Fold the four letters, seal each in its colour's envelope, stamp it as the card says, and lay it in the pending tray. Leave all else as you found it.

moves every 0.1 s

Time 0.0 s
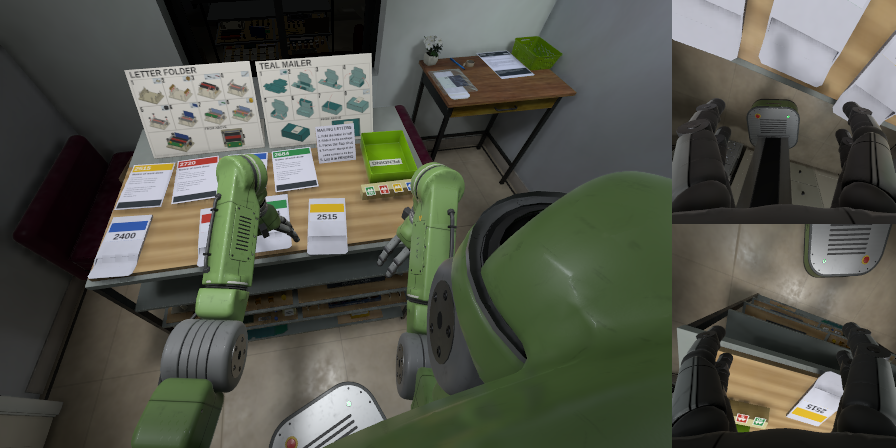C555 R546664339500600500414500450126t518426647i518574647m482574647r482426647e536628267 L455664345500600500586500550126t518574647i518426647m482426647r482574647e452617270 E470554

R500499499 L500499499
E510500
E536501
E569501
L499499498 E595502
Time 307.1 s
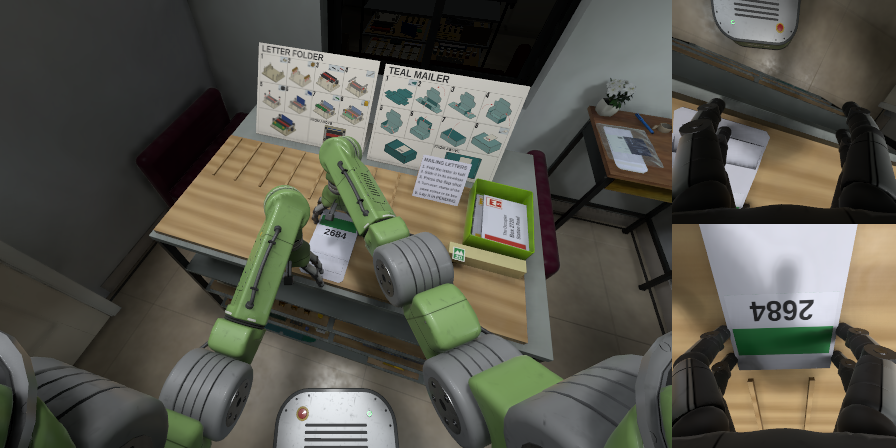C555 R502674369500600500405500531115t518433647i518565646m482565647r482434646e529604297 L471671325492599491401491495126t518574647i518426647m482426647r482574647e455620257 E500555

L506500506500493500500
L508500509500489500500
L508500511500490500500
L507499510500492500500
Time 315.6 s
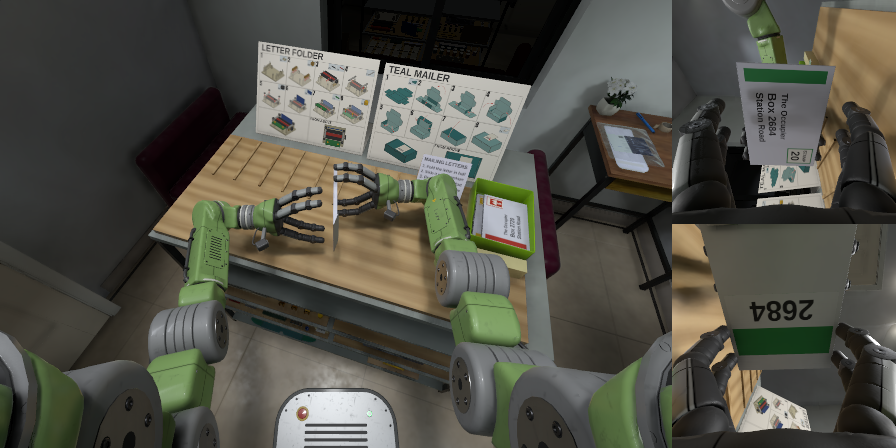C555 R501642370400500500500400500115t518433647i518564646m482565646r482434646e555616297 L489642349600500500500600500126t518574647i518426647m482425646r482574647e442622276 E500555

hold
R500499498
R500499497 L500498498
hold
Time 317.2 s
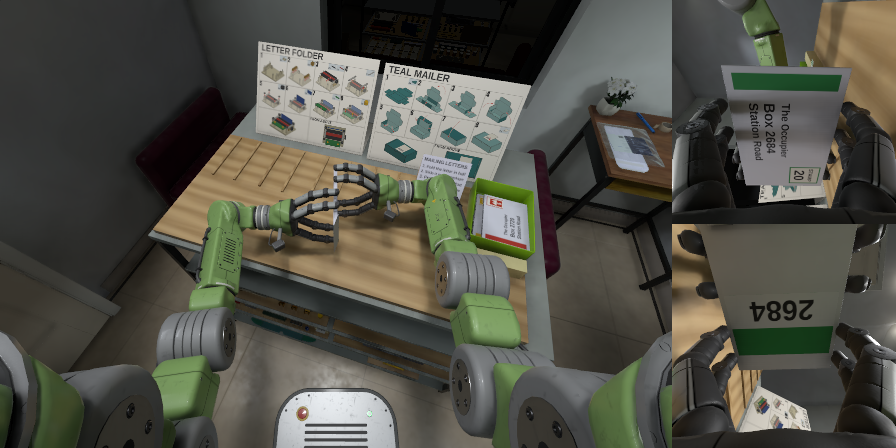C555 R501642369400500500500400500115t518433647i518564646m482565646r482434646e555616296 L498642349600500500500600501126t518571647i518429647m482429647r482571647e445623274 E500555

Lt500495500i500502500m500502500r500497500
R500499499 Lt500494500i500505500m500505500r500494500
Lm500505500r500494500
Lt500502500i500504500m500505500r500495500
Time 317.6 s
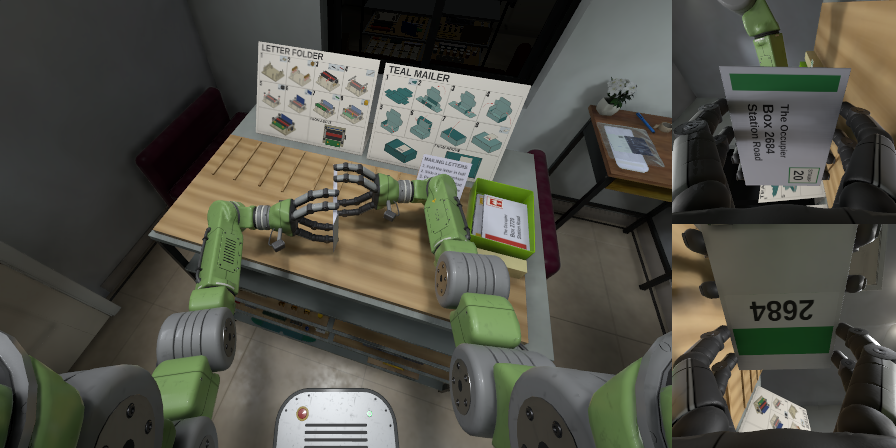C555 R501641369400500500500400500115t518433647i518565646m482565646r482434646e555616296 L498642349600500500500600501118t518567646i518433647m482433647r482567646e445623274 E500555

Li500504500m500505500r500500501
Lt500497501i500505501m500505501r500493502
Lt500489502i500513503m500513503r500483503
Lt500483503i500522503m500522503r500473503
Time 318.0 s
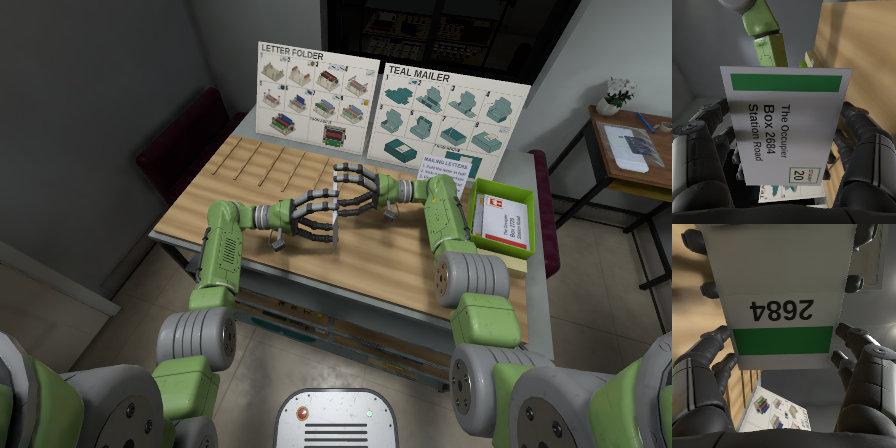C555 R501641369400500500500400500115t518433647i518564646m482565646r482434646e555616296 L498642349600500500500600501115t518566647i518435647m482435647r482566646e445623274 E500555

Li500524503m500524503r500474503
Lm500525503
hold
Lm500524503
hold
Rt500507502i500487502m500489502r500515503
Rt500502501i500496501m500496501r500505502
R501499499t500499500i500501500m500501500r500499500
R502499499t500499500i500501500m500501500r500499500
R502499498t500498500i500502500m500502500r500498500
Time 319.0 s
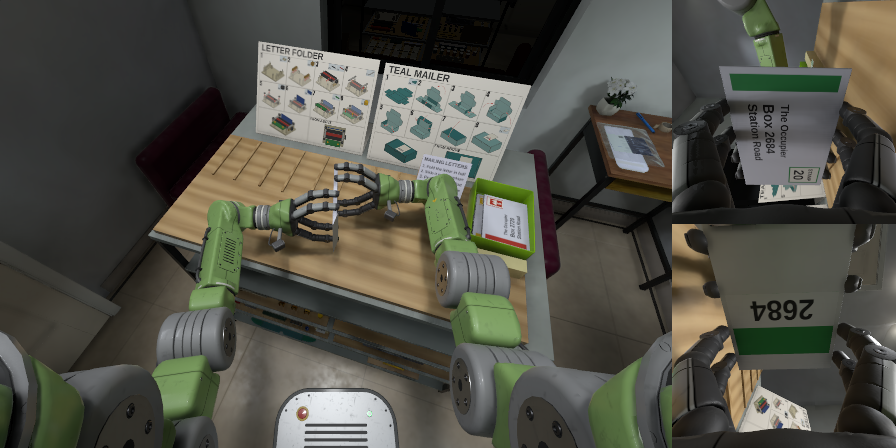C555 R502641369400500500500400500119t518432647i518567646m482567646r482432646e556616296 L498642349600500500500600501114t518566647i518435647m482436647r482566646e445623274 E500555

R504499498t500498500i500502500m500502500r500498500
R508499499t500495500i500506500m500506500r500495500
R514499499t500497500
R518499498r500498500
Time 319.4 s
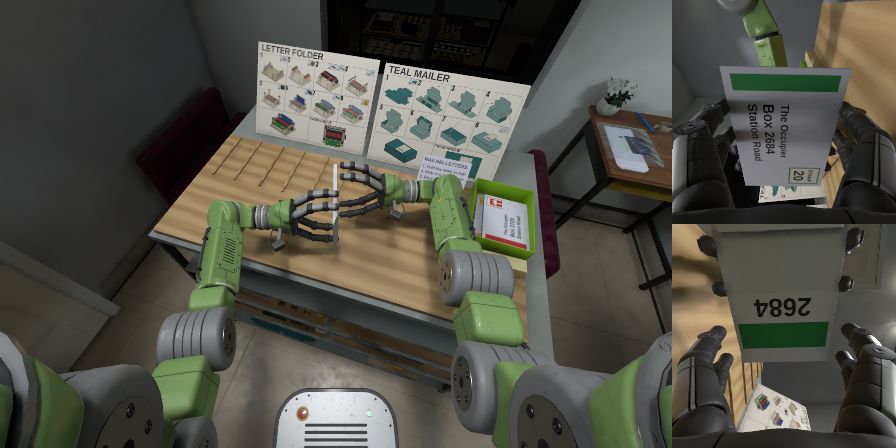C555 R506641369400500500500400500126t518427647i518573646m482573646r482427646e557616297 L498642349600500500500600501114t518566647i518435647m482436647r482566646e445623274 E500555

R513499498i500501501
Ri500500501m500499501
R500500499
hold
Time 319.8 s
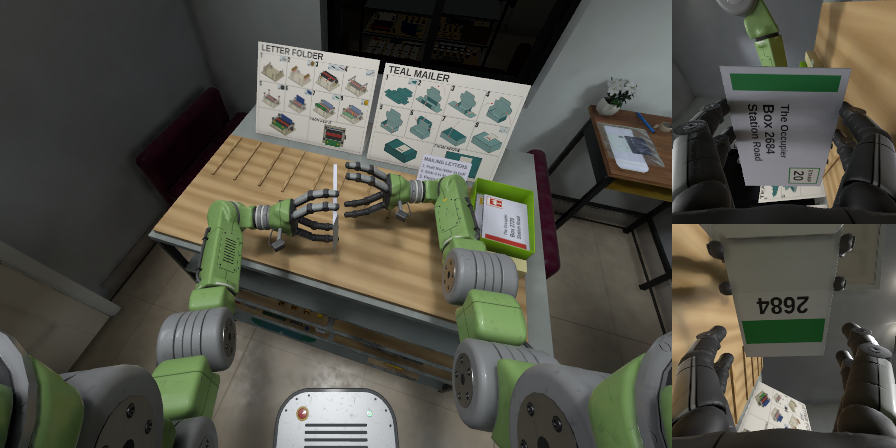C555 R508642369400500500500400500126t518427647i518573647m482573647r482428646e558615297 L498642349600500500500600501114t518566647i518435647m482436647r482566646e445623274 E500555

hold
R501499497503499498500t500503500i500497500m500498500r500504500 L497501498502502502500
R504499495506497494500t500509500i500492500m500492500r500509500 L494503497504505505500
R506499492510495490500t500512500i500489500m500489500r500513500 L489506495508509508500
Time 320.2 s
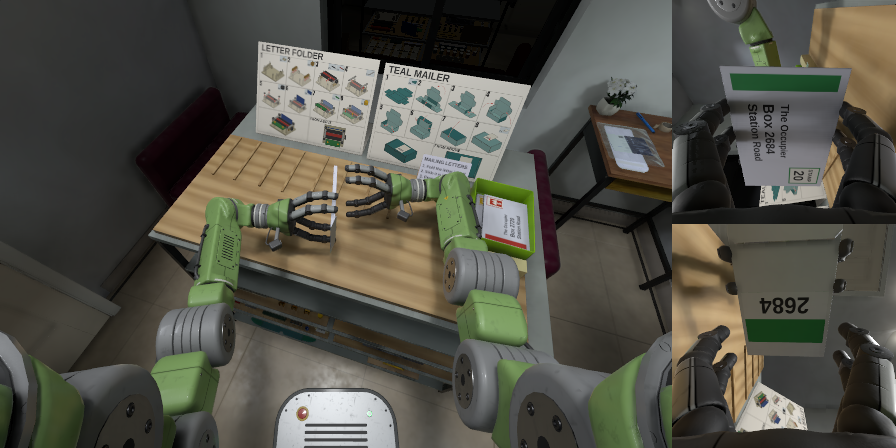C555 R509642368400506498494400494117t518434647i518567647m482567647r482434647e559615297 L496643348600505495496600505114t518566647i518435647m482436647r482566646e445623276 E500555

R508499489514493486500t500510500i500489500m500489500r500512500 L485509494512512512500
R509500487517492483500t500507500i500489500m500490500r500512500 L482511493514515515500
R510500486519491481500t500505499i500489499m500490499r500512500 L481512492515516517500
R510500486519491481500t500505499i500489499m500490499r500512500 L480512491516517517500
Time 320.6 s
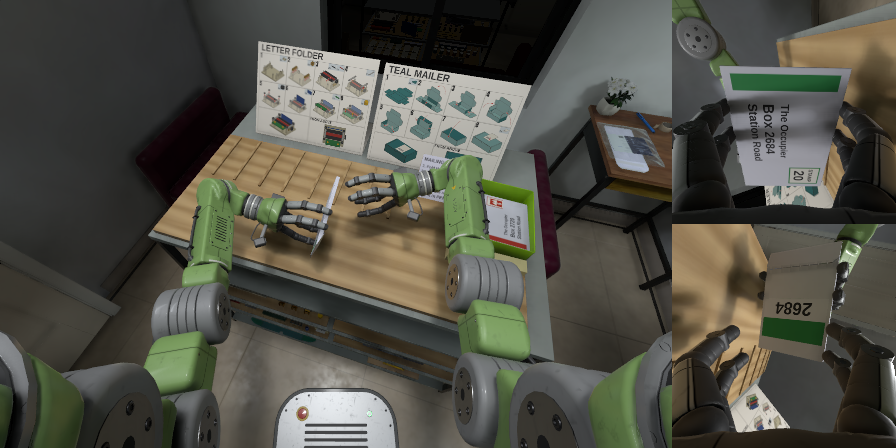C555 R513643363405531491473409469093t518444646i518553647m482554647r482449646e559614293 L489649345594528478479594528114t518566647i518435647m482436647r482566646e443619283 E500555

R509500486519491481500t500506500i500489500m500489500r500512500 L480512491516517517500
R509500485519491481500t500507500i500487500m500488500r500512500 L480512491516517518500
R509500485519490481500t500509500i500487500m500488500r500512500 L481512490516517518500e503485505
R508501485518490481500t500509500i500488500m500488500r500512500e492507485 L481511489516517518500e505483500
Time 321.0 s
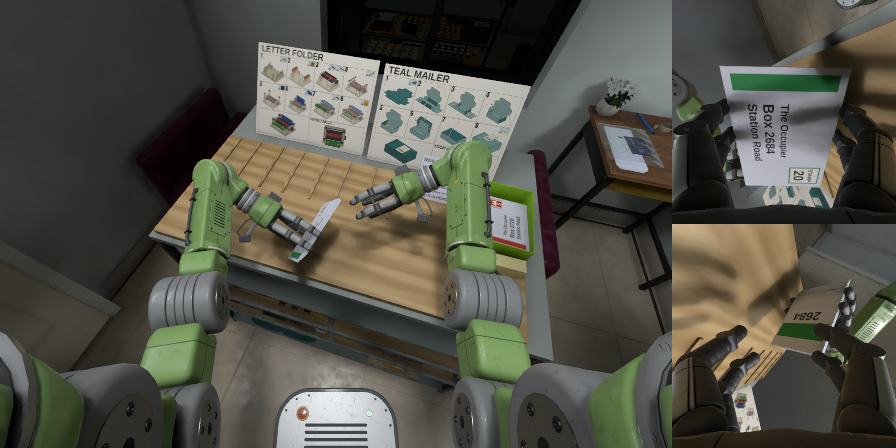C555 R518645358419558492456432442070t518453646i518539646m482540647r482463647e557616287 L480656341576556467467577554114t518566647i518435647m482436647r482566646e443615286 E500555

R505502485519491481500t500509500i500488500m500488500r500512500 L481510487516517517500e506486494
R500505484519491481500t500508500i500488500m500488500r500512500 L482510485516517517500
R496503485519491481500t500510500i500488500m500488500r500512500 L482507484516518517500
R491505484518491481500t500512500i500489500m500488500r500505500 L481506482516517518500e509497477
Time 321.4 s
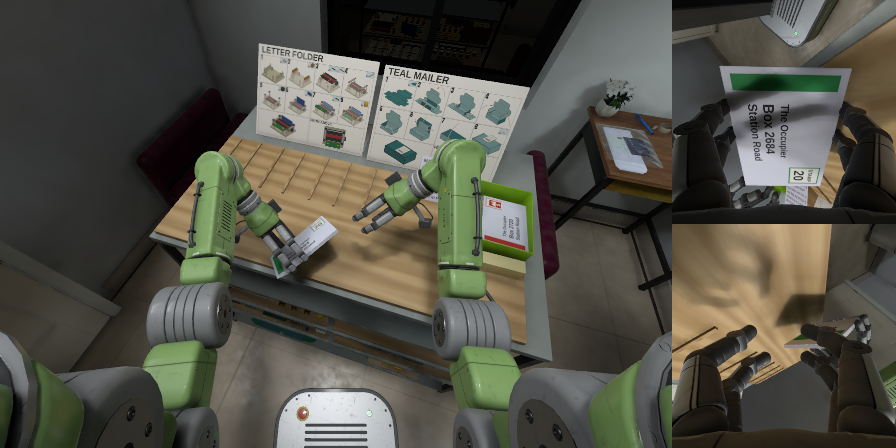C555 R518648352439579503450464421045t518464646i518525647m482526647r482477647e552621278 L471661336551579467468553578114t518566647i518435647m482436647r482566646e446612280 E500555

R488506484518491481500t500512500i500495500m500495500r500505500 L481505481516517518500e509498472
R485507484519491481500t500512500i500496500m500495500r500503500 L482504480516517517500
R484508485519491481500t500505500i500499500m500498500r500501500 L482504480515517517500
R483508485519491481500t500502499i500492498m500491498r500507498 L481504480515517517500
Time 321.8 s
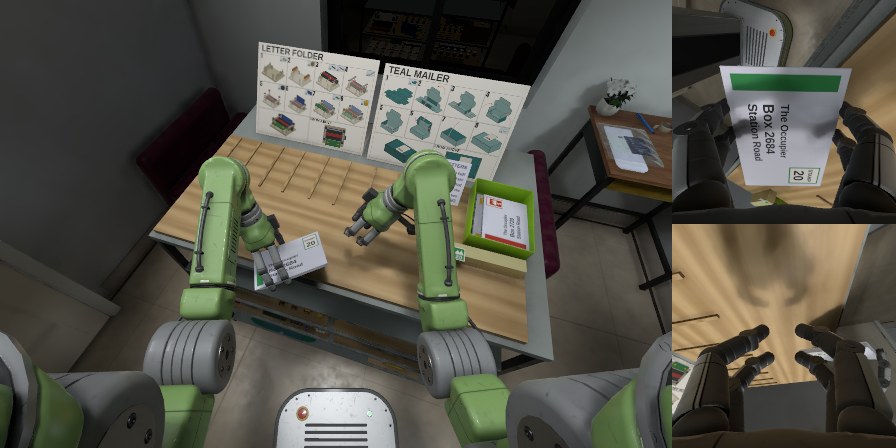C555 R513650347458589517455496411028t518477646i518520647m482521647r482480647e546628268 L464662329526594477477529593114t518566647i518435647m482436647r482566646e449613267 E500555

R483509484519491480500t500501500i500499500m500498500r500501500 L482506480515517517500
R484509484519491481500t500504500e495511484 L484505481514516516500e503517462
R484509484519491481500t500503501i500502501 L485504483513513514500
R485509484519491481500t500499500i500500501m500501500r500500501e499510482 L488503488510510510500e500509472
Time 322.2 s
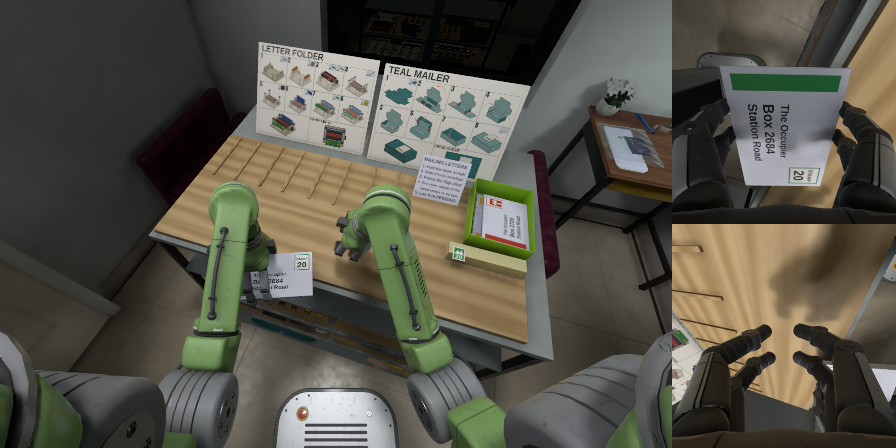C555 R506654341482590540474535410023t518479646i518519646m482518647r482481646e543636256 L455664322499600496496504600114t518566647i518435647m482436647r482566646e451622252 E500555

R485509484519492481500t500502499i500494498m500495498r500506498 L493502491506507507500
R487509486518492483500t500502500i500501500m500501500r500499500 L496501496503504504500
R488508488517493485500i500502500r500498500 L499500499
R491506491512495488500i500503501m500503501r500497501
